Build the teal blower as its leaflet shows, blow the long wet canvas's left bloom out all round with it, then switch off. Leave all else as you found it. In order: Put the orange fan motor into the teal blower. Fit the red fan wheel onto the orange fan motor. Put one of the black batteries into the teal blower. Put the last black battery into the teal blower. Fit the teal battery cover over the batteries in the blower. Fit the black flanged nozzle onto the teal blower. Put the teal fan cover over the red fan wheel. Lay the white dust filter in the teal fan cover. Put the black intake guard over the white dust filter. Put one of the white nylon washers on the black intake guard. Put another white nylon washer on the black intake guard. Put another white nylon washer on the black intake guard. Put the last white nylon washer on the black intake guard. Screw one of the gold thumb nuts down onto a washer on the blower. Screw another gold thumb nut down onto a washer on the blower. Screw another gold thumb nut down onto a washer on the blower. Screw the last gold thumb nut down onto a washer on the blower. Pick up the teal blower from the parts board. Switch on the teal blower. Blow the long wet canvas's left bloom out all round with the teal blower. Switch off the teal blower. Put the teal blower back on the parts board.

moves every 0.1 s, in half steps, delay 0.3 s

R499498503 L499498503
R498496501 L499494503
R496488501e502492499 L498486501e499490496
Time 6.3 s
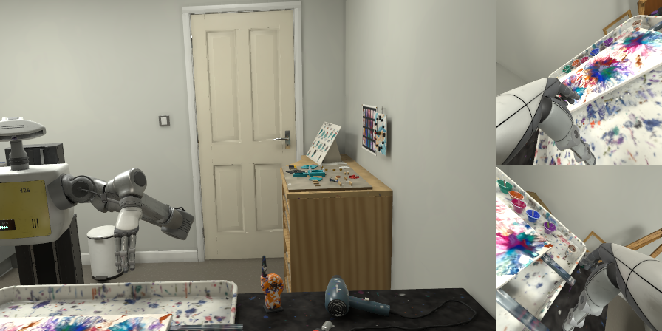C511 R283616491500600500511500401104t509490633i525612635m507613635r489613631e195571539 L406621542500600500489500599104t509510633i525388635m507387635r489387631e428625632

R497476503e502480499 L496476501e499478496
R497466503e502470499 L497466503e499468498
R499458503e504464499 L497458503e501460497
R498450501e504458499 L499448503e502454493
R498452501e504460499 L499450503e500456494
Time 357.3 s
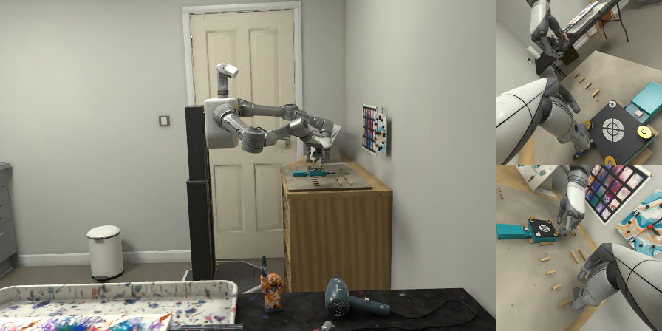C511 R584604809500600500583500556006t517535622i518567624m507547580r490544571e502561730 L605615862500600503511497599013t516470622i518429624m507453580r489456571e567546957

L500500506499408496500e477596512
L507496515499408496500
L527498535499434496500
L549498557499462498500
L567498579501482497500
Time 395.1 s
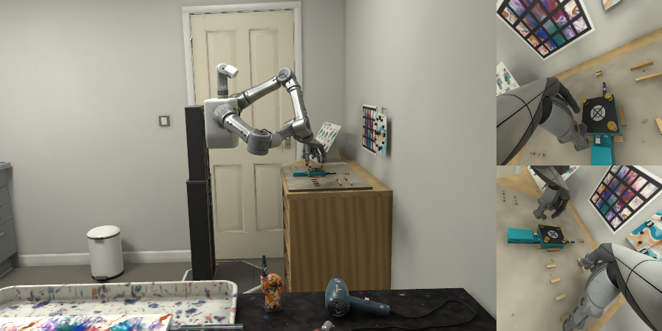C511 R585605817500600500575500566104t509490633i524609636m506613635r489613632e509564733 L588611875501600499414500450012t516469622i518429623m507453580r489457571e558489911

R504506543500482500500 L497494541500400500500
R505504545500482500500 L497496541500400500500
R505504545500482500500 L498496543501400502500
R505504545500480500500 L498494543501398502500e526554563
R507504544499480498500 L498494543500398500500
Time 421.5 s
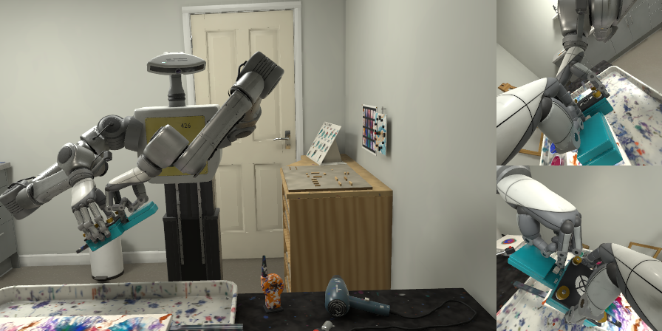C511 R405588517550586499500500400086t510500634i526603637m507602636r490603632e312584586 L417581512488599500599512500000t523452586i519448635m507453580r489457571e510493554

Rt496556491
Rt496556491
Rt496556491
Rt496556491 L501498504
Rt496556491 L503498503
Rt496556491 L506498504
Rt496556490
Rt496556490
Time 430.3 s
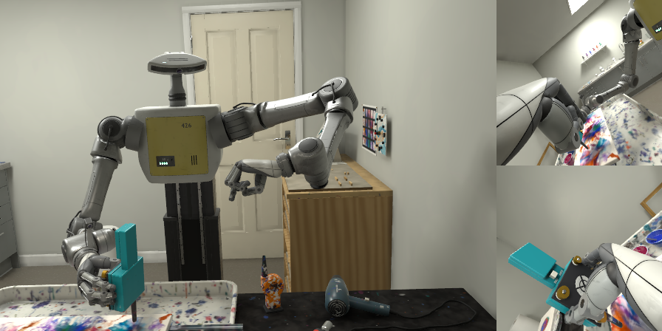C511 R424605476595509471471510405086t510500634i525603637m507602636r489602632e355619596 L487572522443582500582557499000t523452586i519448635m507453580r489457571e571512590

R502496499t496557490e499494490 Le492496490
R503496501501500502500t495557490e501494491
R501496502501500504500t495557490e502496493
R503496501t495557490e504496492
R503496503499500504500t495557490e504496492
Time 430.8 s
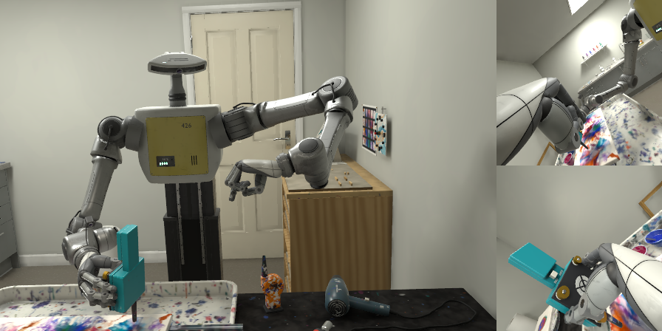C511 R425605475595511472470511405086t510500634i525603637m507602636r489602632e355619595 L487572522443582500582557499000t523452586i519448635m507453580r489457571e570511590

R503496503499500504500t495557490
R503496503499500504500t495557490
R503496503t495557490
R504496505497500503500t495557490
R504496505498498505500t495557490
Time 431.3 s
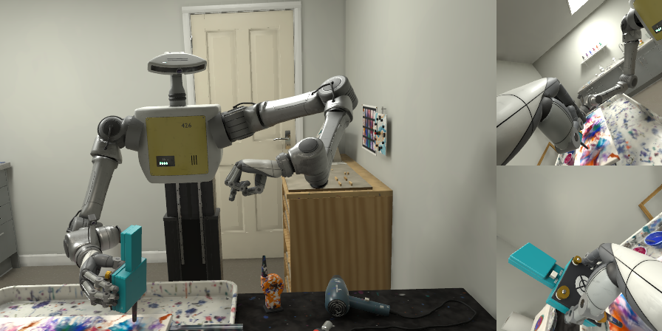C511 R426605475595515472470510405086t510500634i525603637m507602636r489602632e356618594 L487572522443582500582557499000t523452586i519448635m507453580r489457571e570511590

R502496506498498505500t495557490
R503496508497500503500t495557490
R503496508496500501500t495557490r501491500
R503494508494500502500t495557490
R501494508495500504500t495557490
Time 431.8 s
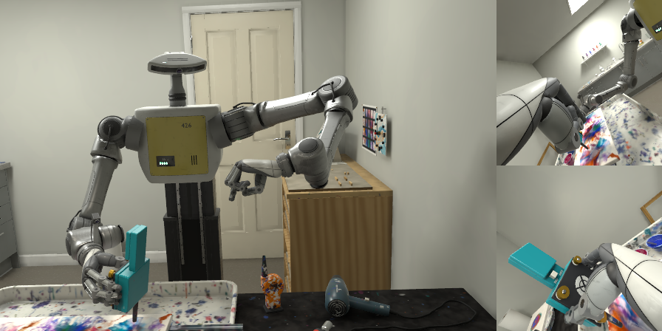C511 R428605475594519472470507405086t510500634i525603637m507602636r489602632e356618594 L487572522443582500582557499000t523452586i519448635m507453580r489457571e570511590

R501496510494498502500t495557490r501490501
R503496509494498502500t495557490
R501494510492500503500t495557490
R501494510492500503500t495557490
R499496511492498501500t495557490r500491501
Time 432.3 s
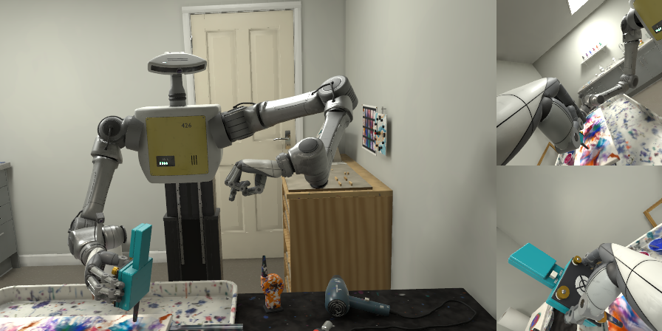C511 R429605477594520472471502404086t510500634i525603637m507602636r490602632e357619595 L487572522443582500582557499000t523452586i519448635m507453580r489457571e570511590

R500496513492498501500t495557490
R498496513491500499500t495557490
R496496514493500498500t495557490
R496496514492498496500t495557490
R494496513490498497500t495557490
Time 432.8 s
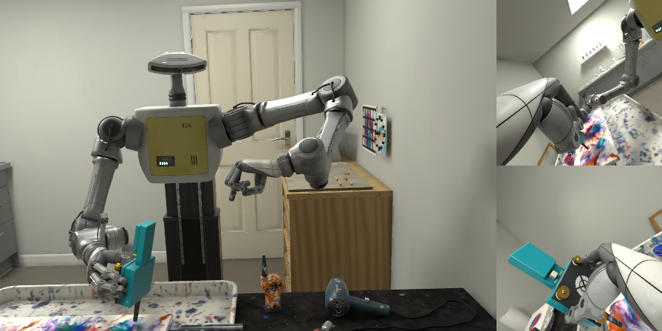C511 R429605480594519471471494404086t510500634i525603637m507602636r490603632e357620598 L487572522443582500582557499000t523452586i519448635m507453580r489457571e570511590

R492496513490498495500t495557490
R492496513492498494500t495557490
R489498512494500494500t495557490
R489498510493500492500t495557490
R489498510492498490500t495557490
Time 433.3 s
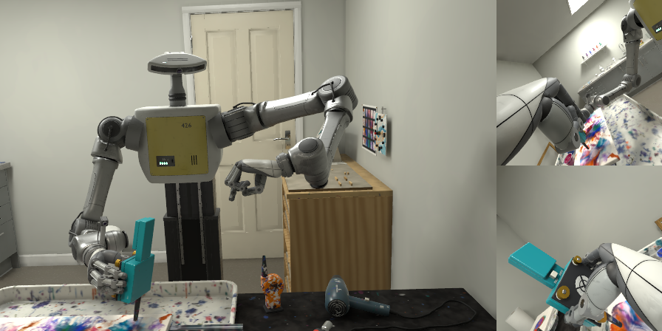C511 R428604482595514471472488405086t510500634i525603637m507602636r490603632e355621600 L487572522443582500582557499000t523452586i519448635m507453580r489457571e570511590

R487498511494498489500t495557490
R484498510494500489500t495557490
R484500508496500489500t495557490
R485500505498498488500t495557490
R484500503498498488500t496557490
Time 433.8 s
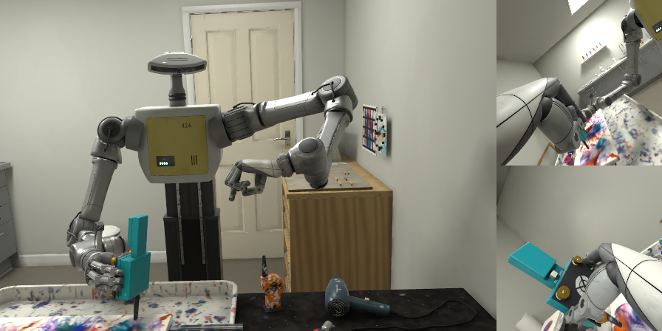C511 R425604485596503471472484406086t510500634i525603637m507602636r490603632e351622604 L487572522443582500582557499000t523452586i519448635m507453580r489457571e570511590

R484500503498500488500t496557490
R482500502500500487500t496557490
R483500499502498487500t496557490
R482500498504498486500t496557490
R482502496506500487500t496557490
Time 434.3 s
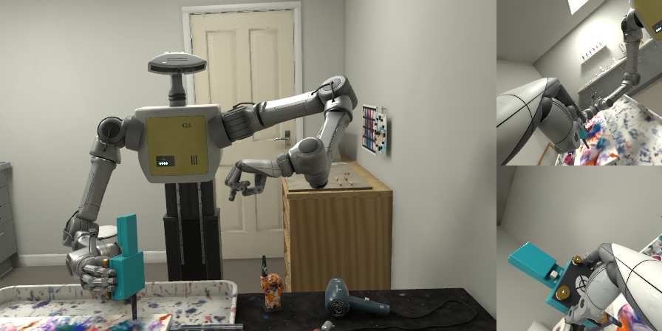C511 R421605485595492471470486405086t510500634i525603637m507602636r490603632e348621604 L487572522443582500582557499000t523452586i519448635m507453580r489457571e570511590

R482502496506500487500t496557490
R483502493509498489500t496557490
R484502491509498489500t496557490
R486502490511500488500t496557490
R488502489511500490500t496557490
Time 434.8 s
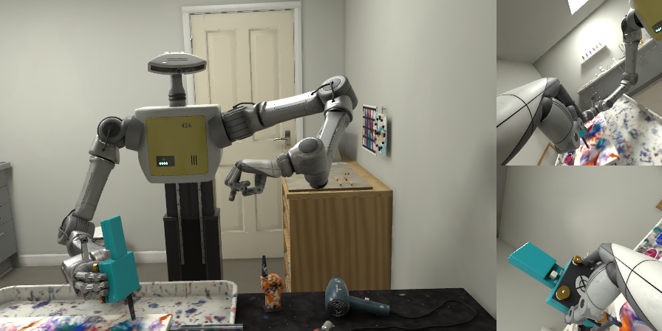C511 R417605483594483472470494405086t510500634i525603637m507602636r490603632e345620603 L487572522443582500582557499000t523452586i519448635m507453580r489457571e570511590

R490502489512498492500t496557490
R491502486515498493500t496557490
R492502484515498495500t496557490
R494502483517498494500t496557490
R494500487514500497500t496557490
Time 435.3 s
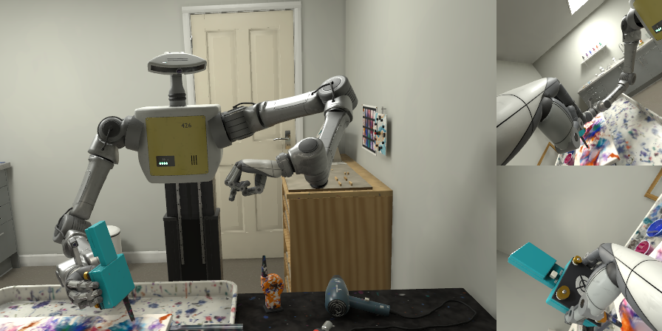C511 R414607480593477471472507404086t510500634i525603637m507602636r490603632e343618601 L487572522443582500582557499000t523452586i519448635m507453580r489457571e570511590

R496498495506500500500t496557490
R498496501502500499500t496557490
Rt496557490
Rt496557490
Rt496557490
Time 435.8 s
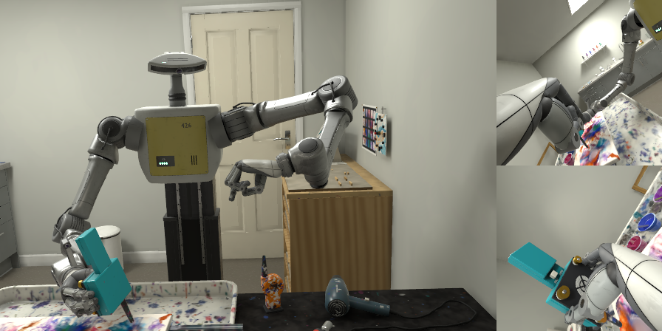C511 R413608476592477469473519405086t510501634i525604637m507602636r490603632e343617598 L487572522443582500582557499000t523452586i519448635m507453580r489457571e570511590

R499498496504500501500t496557490
R498500488513498500500t496557490
R501500483517498501500t496557490
R502502480518498502500t496557490
R504502482518498504500t496557490
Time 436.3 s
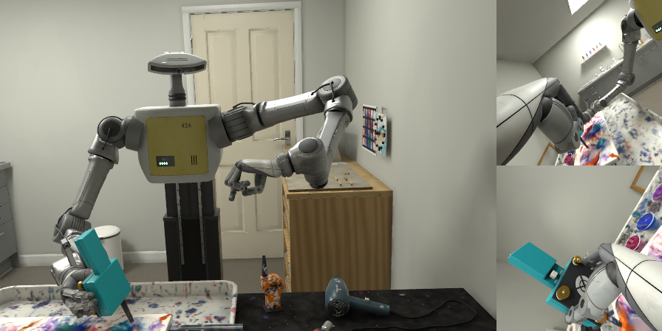C511 R413608474592478469474523406086t510501634i525604637m507602636r490603632e344616597 L487572522443582500582557499000t523452586i519448635m507453580r489457571e570511590

R507500483517496507500t496557490
R507500485518496509500t496557490r500492500
R509500484516498509500t496557490
R511498483515498512500t496557490
R514498485515496514500t496557490r500490501e502474463
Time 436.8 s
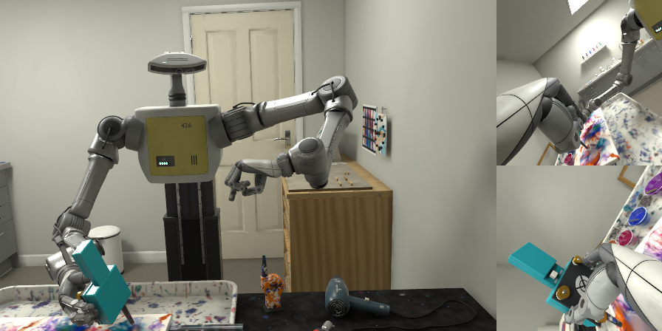C511 R414610469594487468475536410086t510501634i525604637m507602636r490603632e345614593 L487572522443582500582557499000t523452586i519448635m507453580r489457571e570511590

R516498486513496514500t496557490e500470462
R517498488512496517500t496557490e507472464
R520498491511496520500t496557490i500479502r501491500
R521496493509494520500t496557490
R521494495506494519500t496557490
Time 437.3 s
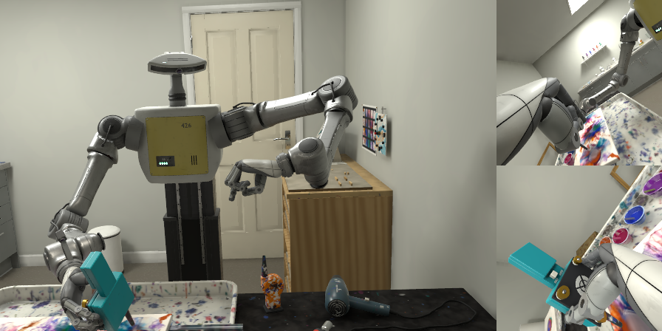C511 R419612464596505471472546416086t510501634i525604637m507602636r489603632e347608584 L487572522443582500582557499000t523452586i519448635m507453580r489457571e570511590

R523494499503494520500t496557490r500490501
R524494502501494521500t496557490
R525492504499494522500t496557490
R523492507494494521500t496557490
R525492511493494522500t496557490
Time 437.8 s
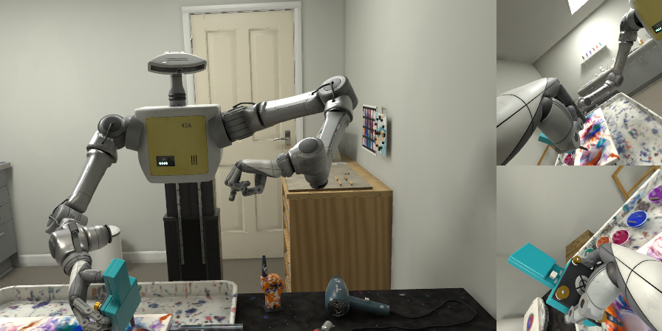C511 R425612462594523476468546417086t510501634i526604637m507602636r490603632e349603578 L487572522443582500582557499000t523452586i519448635m507453580r489457571e570511590

R522490514492494520500t496557490
R522490514489492518500t496557490
R520490516487492517500t497557490
R517490519486494515500t497557490
R516492522486494513500t497557490
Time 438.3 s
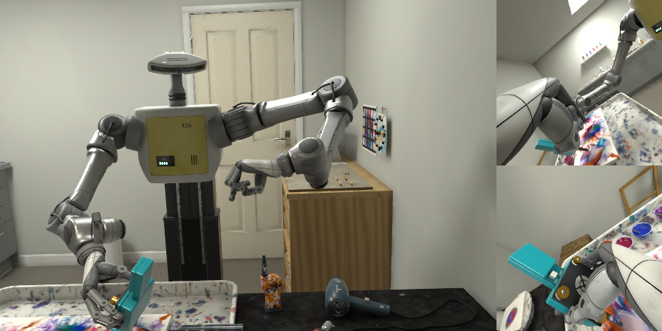C511 R433612465589542480465533412086t510501634i526604637m507602636r490603632e352600574 L487572522443582500582557499000t523452586i519448635m507453580r489457571e570511590

R516492522483494512500t497557490
R514492523482494510500t497557490
R511490526482492508500t497557490e494508508
R507490527479492507500t497557490e492512513
R505492528479494505500t497557490i498479502e496516518
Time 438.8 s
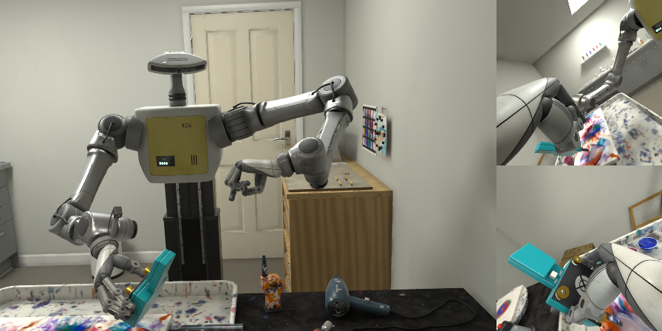C511 R437611469584550478466516407086t510501634i526603637m507602636r490603632e353602575 L487572522443582500582557499000t523452586i519448635m507453580r489457571e570511590

R503494528480494503500t497557490
R501490529479494501500t497557490
R499492528478494499500t497557490
R497492528478494497500t497557490
R493494528477494495500t497557490
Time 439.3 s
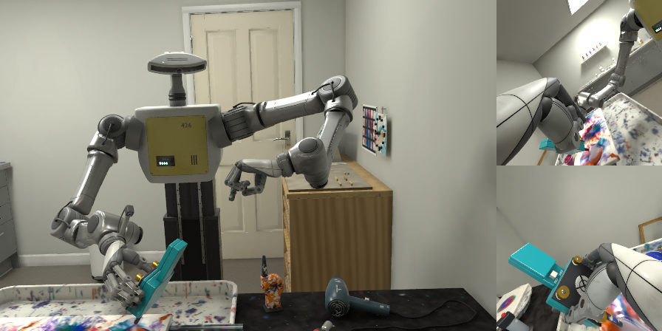C511 R439609476582551474472496404086t510501634i526604637m507602636r490603632e351606580 L487572522443582500582557499000t523452586i519448635m507453580r489457571e570510590

R490496527479494494500t497557490
R490494527480494492500t497557490
R488494525482494489500t497557490
R485496524483494487500t497557490
R482496521482494485500t497557490
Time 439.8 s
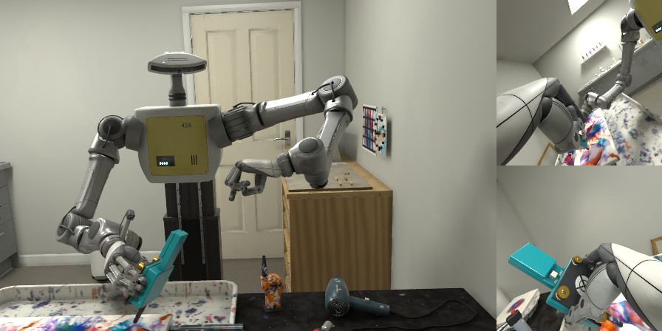C511 R438608482585543469476478405086t510501634i526603637m507602636r490603632e350614590 L487572522443582500582557499000t523452586i519448635m507453580r489457571e570511590

R479496520484494484500t497557490
R479496518486496484500t497557490
R478498516487496481500t497557490
R477498514489496480500t497557490
R477498512492496482500t497557490
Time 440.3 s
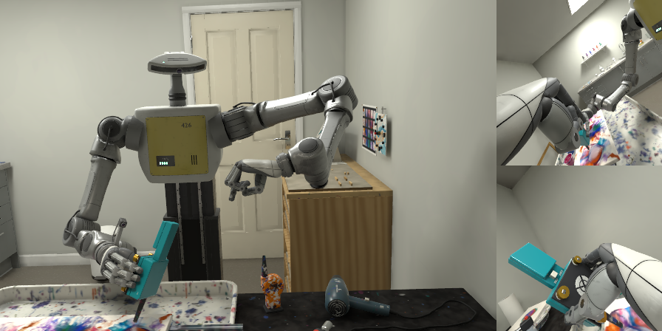C511 R434607488591527468478465409086t510500634i525603637m507602636r490602632e351620600 L487572522443582500582557499000t523452586i519448635m507453580r489457571e570511590

R475498508494496481500t497557490
R475500506495496479500t497557490
R477500506495496479500t497557490
R478500503497496480500t497557490
R477500501500496481500t497557490
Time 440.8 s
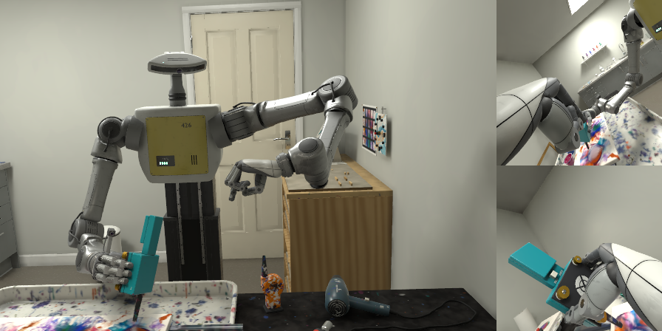C511 R428606491595507470475461411086t510500634i525603637m507602636r490602632e352623606 L487572522443582500582557499000t523452586i519448635m507453580r489457571e570511590

R477500500502496480500t497557490
R478500497504496480500t497557490
R480500496504498482500t497557490
R479500494505498484500t497557490
R481500494507496483500t497557490
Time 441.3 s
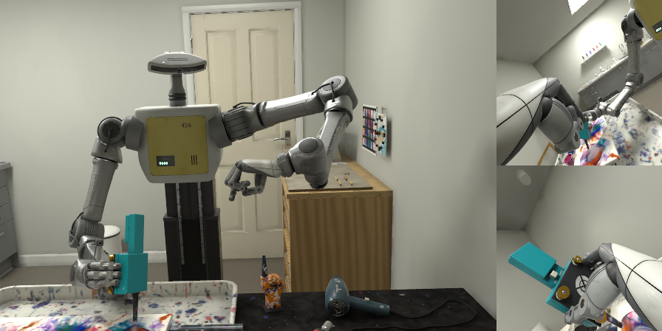C511 R422606491596488474471466410086t510500634i525603637m507602636r490602632e352624607 L487572522443582500582557499000t523452586i519448635m507453580r489457571e570511590

R482500491509496482500t497557490
R482502491509498484500t497557490
R484502491512498485500t497557490
R486502490513498487500t497557490
R487500487513498487500t497557490
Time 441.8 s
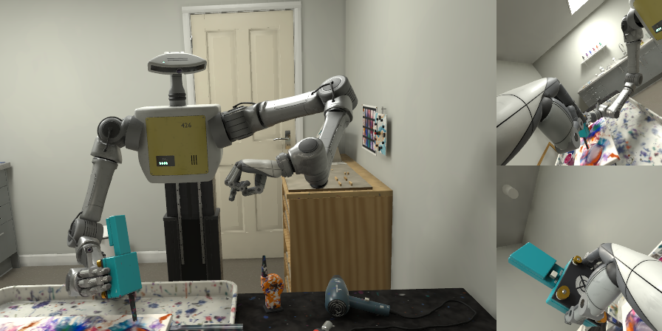C511 R417607488593474475469477408086t510500634i525604637m507602636r490602632e351623606 L487572522443582500582557499000t523452586i519448635m507453580r489457571e570511590

R487500487513498489500t497557490
R489500487515498489500t497557490
R491500486516496490500t497557490
R491500486516496492500t497557490
R494502487515498495500t497557490
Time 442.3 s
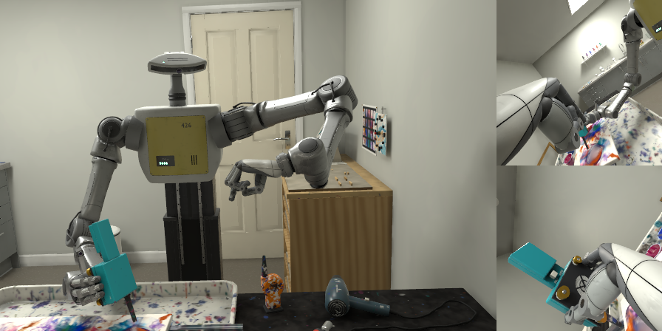C511 R414608484590467474469492405086t510501634i525604637m507602636r490603632e351622604 L487572522443582500582557499000t523452586i519448635m507453580r489457571e570511590

R495502487515498495500t497557490
R497498492511498496500t497557490
R497496499t497557490
Rt497557490
Rt497557490
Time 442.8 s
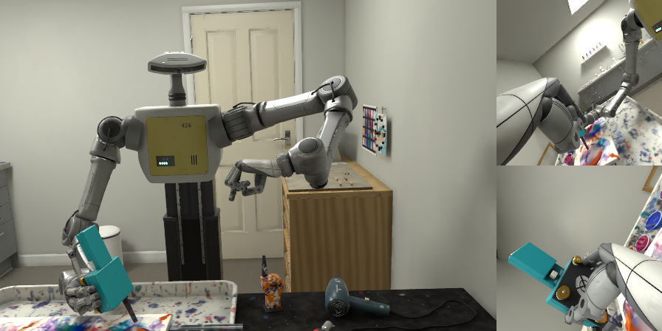C511 R412609480589464471472508404086t510501634i525604637m507602636r490603632e349621602 L487572522443582500582557499000t523452586i519448635m507453580r489457571e570511590

Rt497557490
R499498496504500499500t497557490
R499500490512498498500t497557490
R498500488516496499500t497557490
R498500488517496501500t497557490
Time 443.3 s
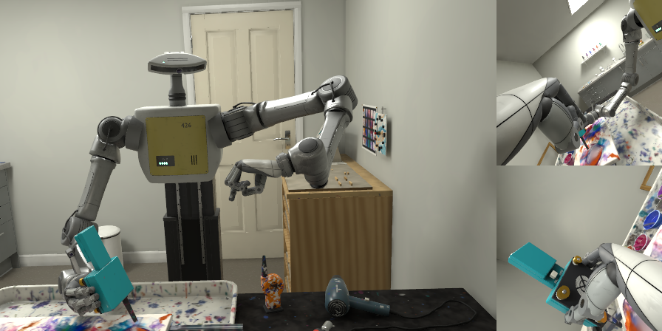C511 R412609480589465471472510404086t510501634i525604637m507602636r490603632e349620602 L487572522443582500582557499000t523452586i519448635m507453580r489457571e570511590

R500500487517498501500t497557490
R502498487516498503500t497557490
R502496487516496503500t497557490
R502498489516496503500t497557490
R504500488515498506500t497557490
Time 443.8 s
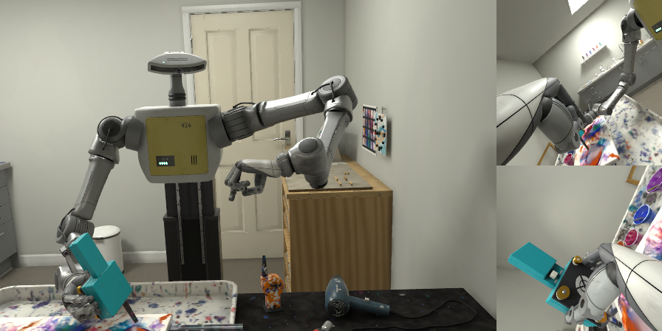C511 R413610475589469468475525406086t510501634i525604637m507602636r490603632e346618599 L487572522443582500582557499000t523452586i519448635m507453580r489457571e570511590

R504498488515498507500t497557490
R507496489513496508500t497557490
R508496491513496508500t497557490
R508496491512496511500t497557490r500491501
R508498493512496511500t497557490
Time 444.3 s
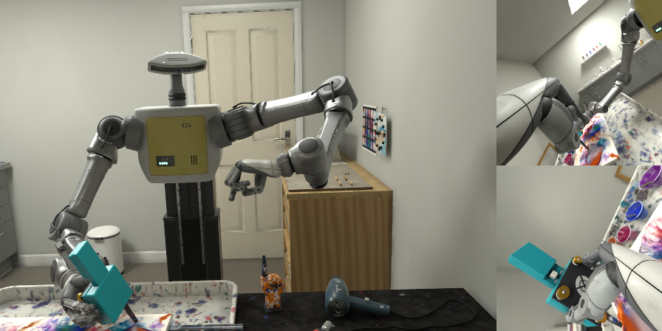C511 R414611471592478467476537410086t510501634i525604637m507602636r490603632e343614594 L487572522443582500582557499000t523452586i519448635m507453580r489457571e570511590

R508496493512496511500t497557490
R509496495510496511500t497557490e485468467
R509496495508498512500t497557490e485466467
R509496495509496514500t497557490e489466468
R509496495509496514500t497557490e493466468
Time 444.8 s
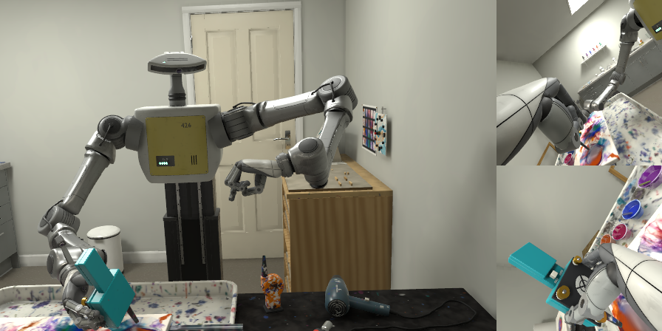C511 R417612468594491468476545414086t510501634i525604637m507602636r489603632e339607587 L487572522443582500582557499000t523452586i519448635m507453580r489457571e570511590

R511494496506496513500t497557490
R512494498505496513500t497557490
R511496501505496515500t497557490
R510494499503496516500t497557490
R513494500503496514500t497557490
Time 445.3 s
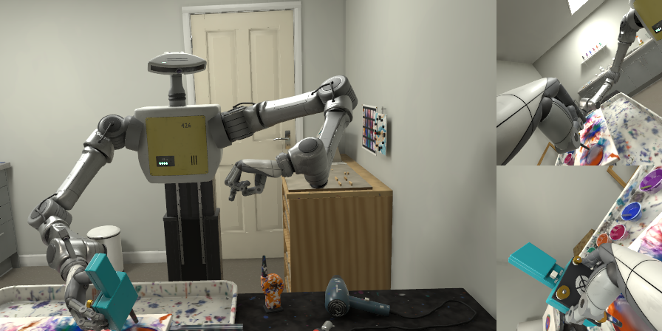C511 R421612466596506471472549417086t510501634i525604637m507602636r489603632e335598579 L487572522443582500582557499000t523452586i519448635m507453580r489457571e570511590

R513494500503496514500t497557490
R511494502501496515500t497557490
R511492502499496515500t497557490
R512494504499494515500t497557490
R510494505498494513500t497557490
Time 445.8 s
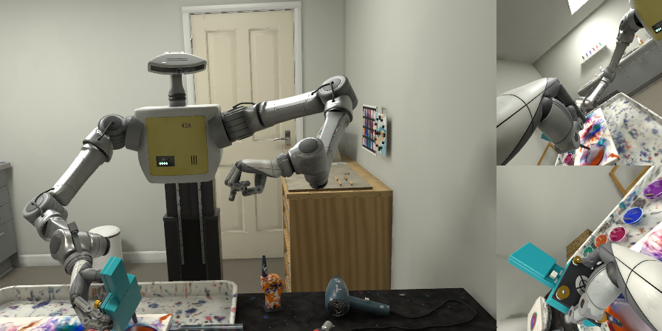C511 R424612466595519475469547418086t510501634i525604637m507602636r489603632e335593575 L487572522443582500582557499000t523452586i519448635m507453580r489457571e570511590

R510494505498496513500t497557490
R510492505496496514500t497557490
R511492507494496515500t497557490
R511494507494496513500t497557490e506484485
R511492509495496510500t497557490e506486487
